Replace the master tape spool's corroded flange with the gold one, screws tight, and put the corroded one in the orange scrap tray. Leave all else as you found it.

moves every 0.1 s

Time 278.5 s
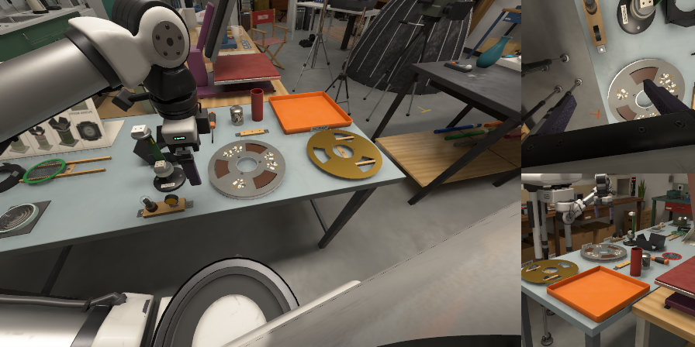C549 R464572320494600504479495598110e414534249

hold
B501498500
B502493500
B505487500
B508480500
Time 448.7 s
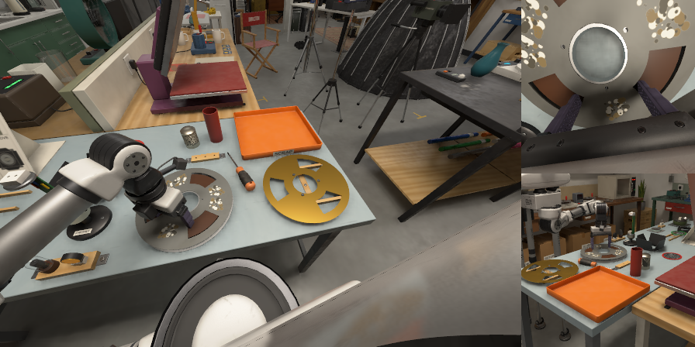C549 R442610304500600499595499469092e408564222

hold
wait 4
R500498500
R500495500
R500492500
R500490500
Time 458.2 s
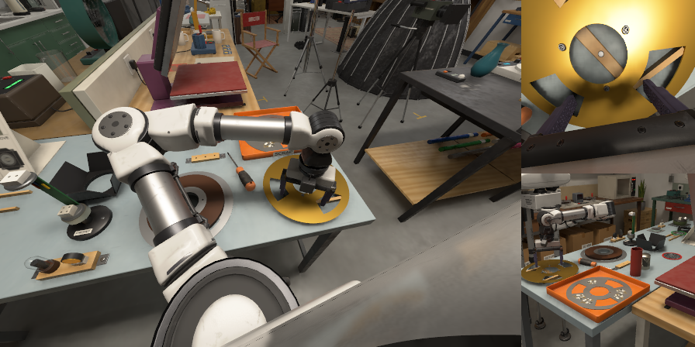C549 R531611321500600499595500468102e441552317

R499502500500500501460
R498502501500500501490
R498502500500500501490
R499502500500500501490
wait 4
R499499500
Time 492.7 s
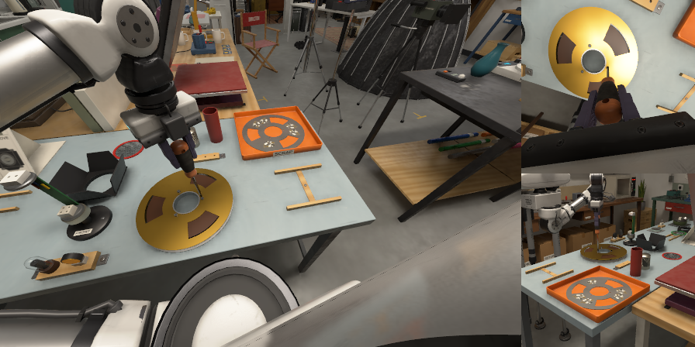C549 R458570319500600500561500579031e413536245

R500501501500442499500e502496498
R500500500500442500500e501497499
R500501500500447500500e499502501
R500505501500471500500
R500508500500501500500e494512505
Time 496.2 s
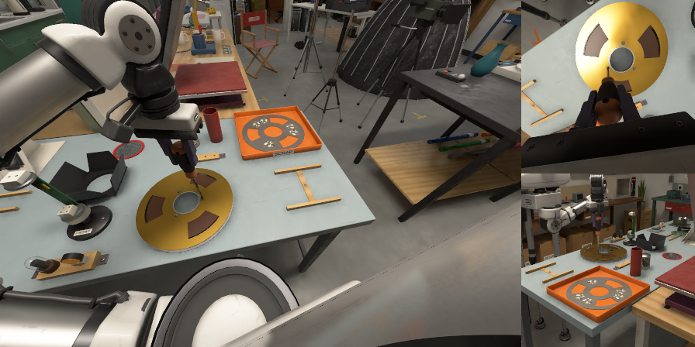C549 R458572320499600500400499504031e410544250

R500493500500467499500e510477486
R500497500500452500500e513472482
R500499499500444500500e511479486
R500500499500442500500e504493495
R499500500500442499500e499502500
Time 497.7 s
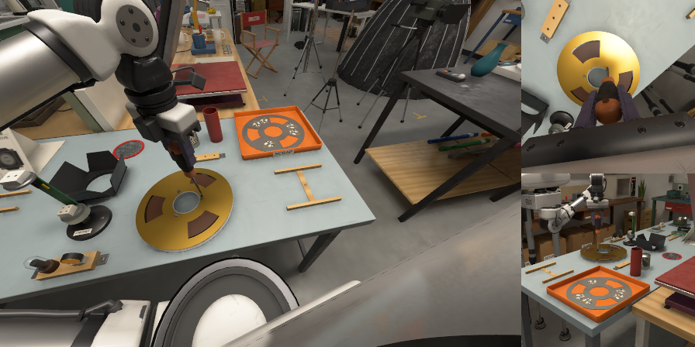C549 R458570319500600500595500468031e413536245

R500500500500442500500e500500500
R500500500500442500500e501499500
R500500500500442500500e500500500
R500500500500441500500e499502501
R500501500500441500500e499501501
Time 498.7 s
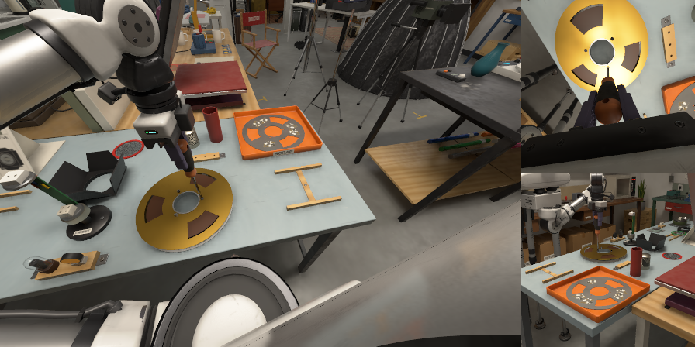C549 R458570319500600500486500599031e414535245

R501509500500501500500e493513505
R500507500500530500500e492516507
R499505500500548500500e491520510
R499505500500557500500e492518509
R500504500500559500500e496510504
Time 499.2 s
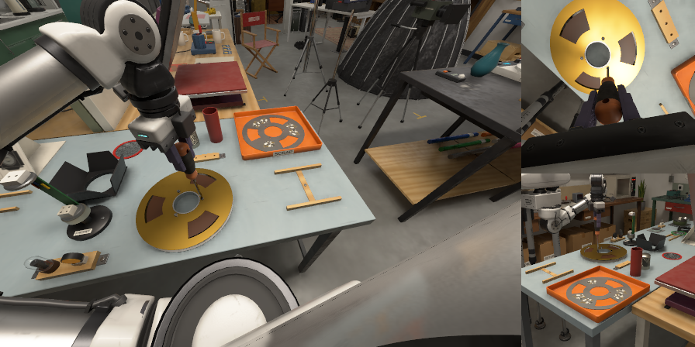C549 R458572319500600500534500594031e410543249

R500505500500559500500e498505500
R500505501500559500500e500500497
R499504501500559500500e499502498
R499504501500559500500e498505500
R499504501500559500500e498505499
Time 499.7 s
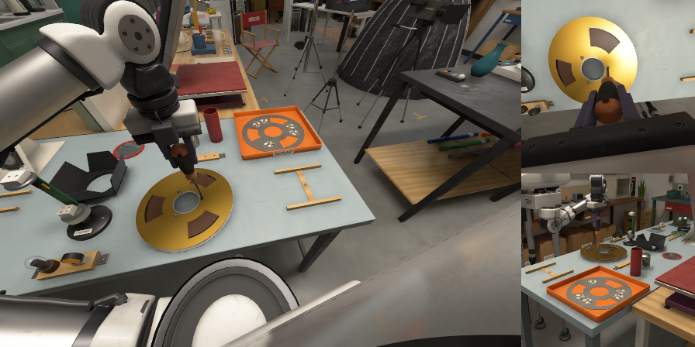C549 R458572319500600500598500519031e410543249

R500505501500559500500e500500497
R500505501500559500500e500500497
R500505501500559499500e498504500
R500505501500559499500e497507501
R500505501500560499500e498505500
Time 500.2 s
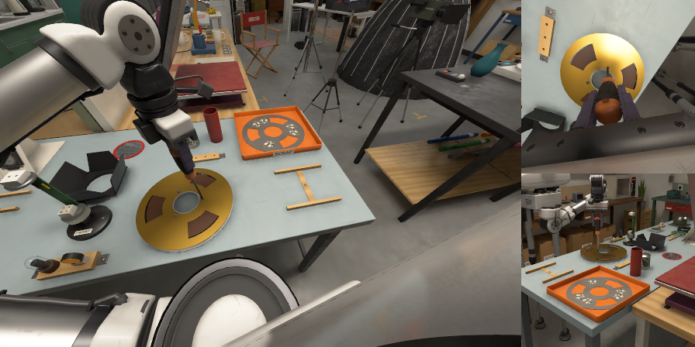C549 R458572319499600500567500426031e410543250

R500505501500560499500e500501498
R500505501499559499500e500500498
R501505501499559499500e498504501
R501504501499559500500e499502501
R501504501499559500500e499502500
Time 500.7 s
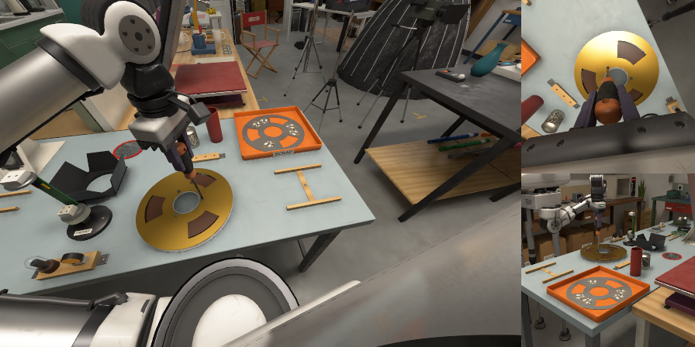C549 R457572319499600500481500402031e410543250

R501504501499559499500e499501497
R500504500499559499500e499502499
R501504500499559499500e498505501
R501504500499559500500e497507503
R501504500499556500500e500501500
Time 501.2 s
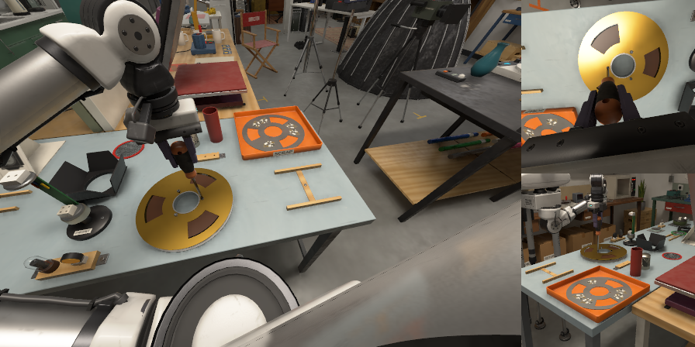C549 R458572320499600501403499475031e410544250

R500504500499537500500e501497497
hold
hold
hold
R500498500499494500500
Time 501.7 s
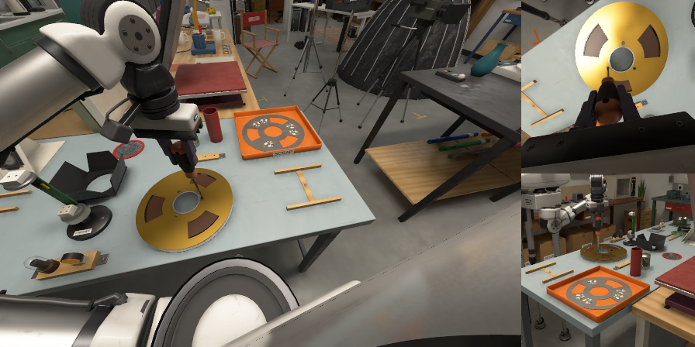C549 R458572320499600501400499507031e410543249

R500494500499485500500
R500494500500467499500
R500496500500452500500e510478485
R500499500500444500500e506488492
R500500500500442500500e502496496
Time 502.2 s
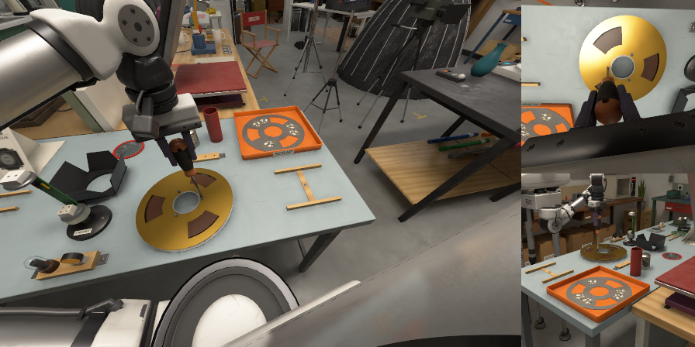C549 R458570320499600499415499447031e414535245

R500500500501442499500e499501499
R500499499501442499500e500500498
R500500499500442499500e499501499
R500500499500442500500e501499499
R500500500500442500500e500501501
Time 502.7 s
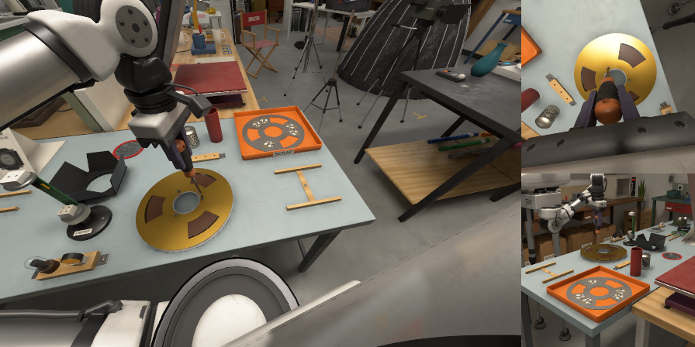C549 R458570319500600500501500400031e414535244

R500500500500442500500e501499499
R500500500500442499500e500500499
R500500499500442500500e500499499
R501500499501442500500e499501500
R501500500501441500500e499502501
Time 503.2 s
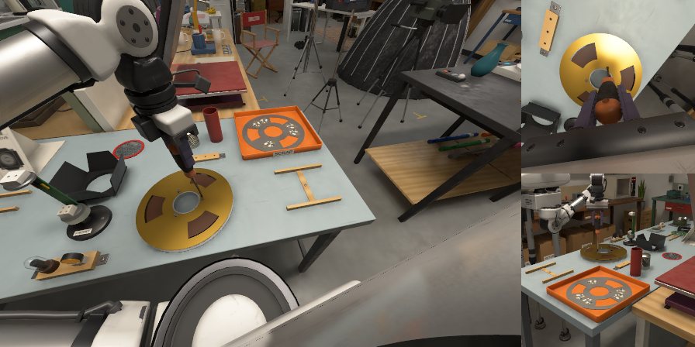C549 R458570319500600500586500449031e414535244

R500500500500441499500e500501500
R500500500500442499500e499502501
R500499500500442500500e501498500
R501500500500442500500e500500501
R500500500500442500500e501499500
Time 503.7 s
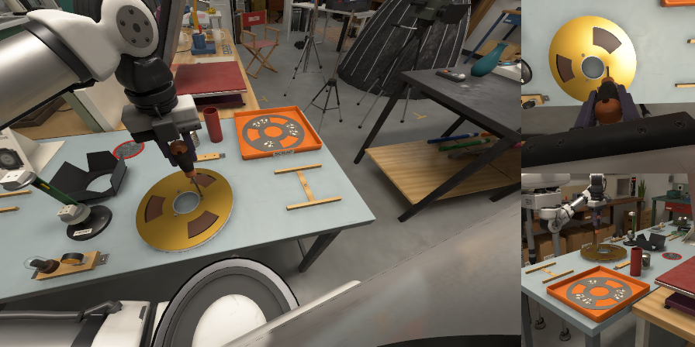C549 R458570319500600500588500548031e414535244

R500500501500442500500e500500500
R500500501500442500500e499501502
R501501501500442500500e499501501
R500501500500442500500e499501501
R500501500500446500500e501498498
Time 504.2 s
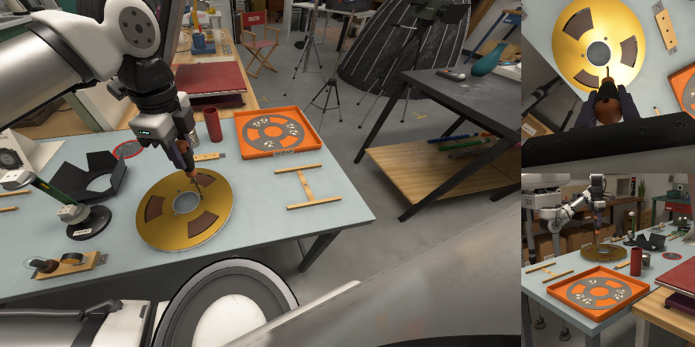C549 R458570319500600500505500600031e414535245

R500504500500471500500
R500508500500501500500
R500507500500530500500e491517507
R500505500500548500500e488525513
R499505500500557500500e489524512
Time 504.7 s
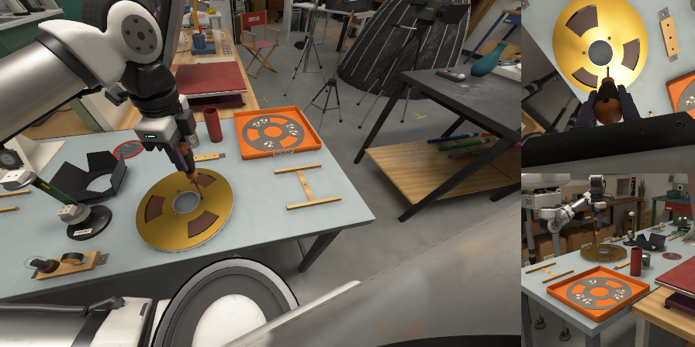C549 R458572319499600500504500600031e411540248

R499505500500559500500e493516508
R500505500500559500500e497506500
R500504500500559500500e499503499
R500505501500559500500e500501498
R499505501500559500500e499503499
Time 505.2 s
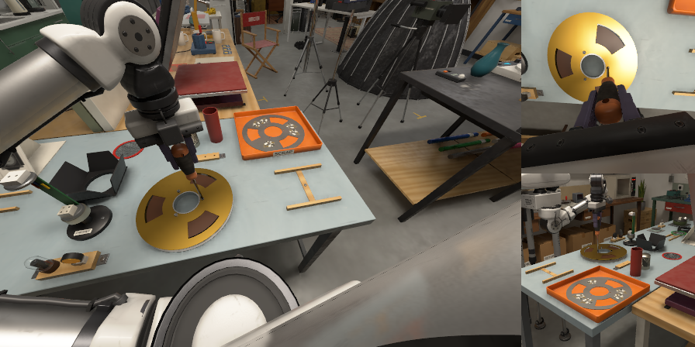C549 R458572319500600500588500548031e410543249

R500505501500559500500e500500497
R500504501500560500500e499503499
R500505501500560499500e498505500
R499505501500559499500e498505500
R500505501500559499500e500500497
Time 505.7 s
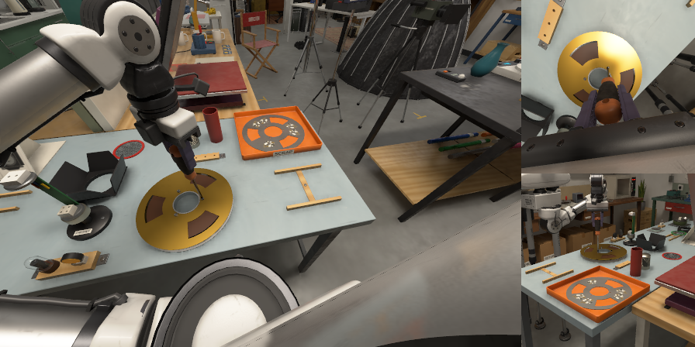C549 R458572319499600500581500441031e410543249

R500504501500559500500e500501498
R500505501500559500500e498505501
R500505501499559499500e498504500
R500505501499559499500e499501499
R501505501499559500500e499501498
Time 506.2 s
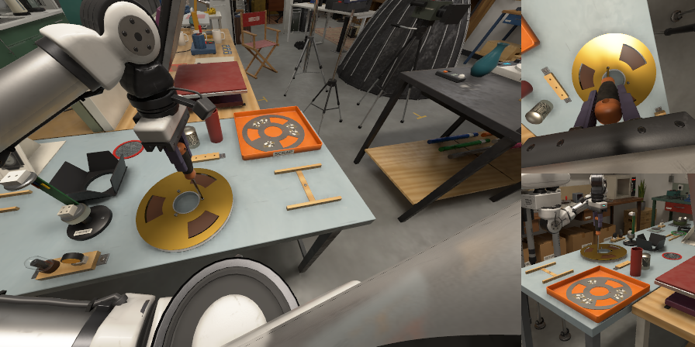C549 R457572319499600500491500400031e410543249

R501504501499559500500e499502500
R501504501499559500500e498505502
R500504500499559499500e499503500
R500504500499560499500e499502499
R501504500499560500500e499500497
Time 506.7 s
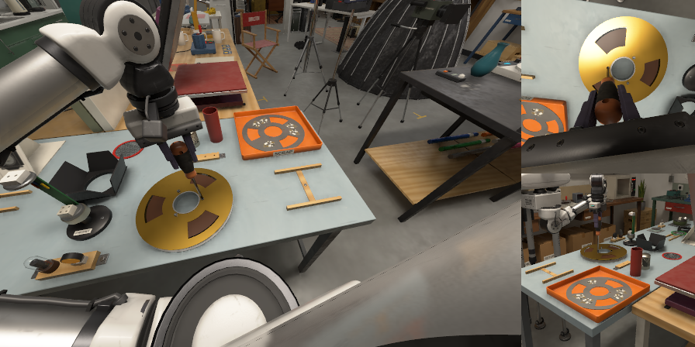C549 R458572320500600500415500447031e410543249

R501504500499556500500e497508505
R501503500499536500500
hold
R500503500500503499500
hold
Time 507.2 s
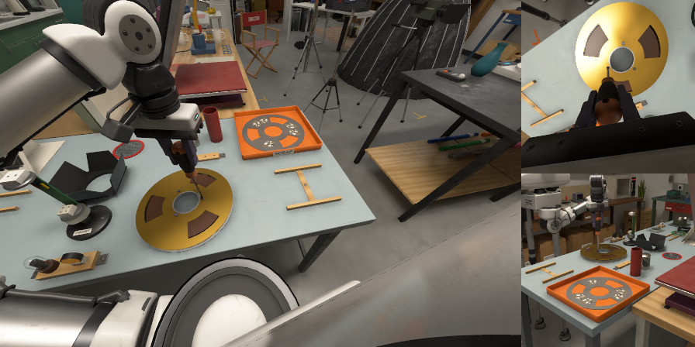C549 R458572320499600500400499507031e409545251

hold
R500498501499494500500
R500494500500484500500
R500494500500467499500
R500496499500452499500e514470480
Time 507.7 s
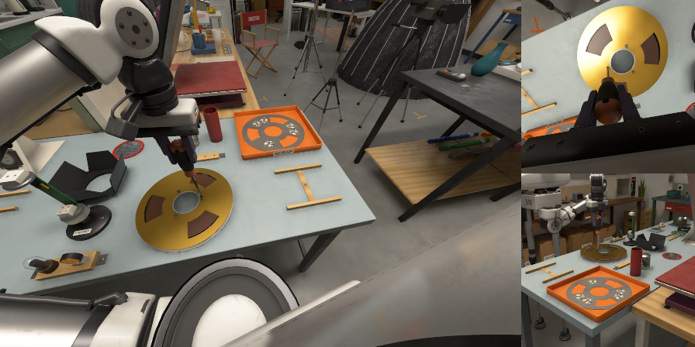C549 R458570320500600500401500484031e411541249

R500499500500444500500e511476484
R500500500500442500500e506488492
R500500500501442499500e500500499
R499500499500442499500e500500498
R500500499500442500500e499501500
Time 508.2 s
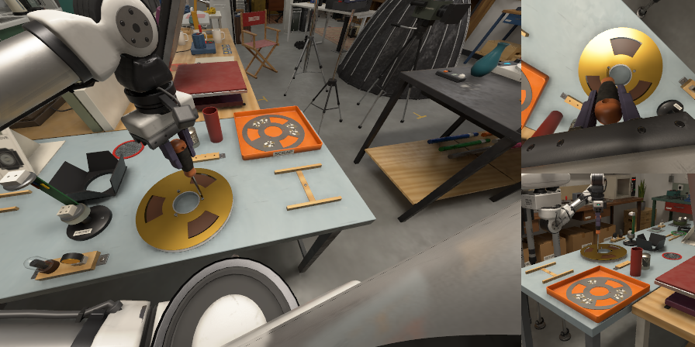C549 R458570319500600500461500408031e414535244

R500500500500442500500e500500500
R500500500500442500500e500501500
R500499499500442500500e499502500
R500500499500442500500e499501500
R501500500501442500500e498502501
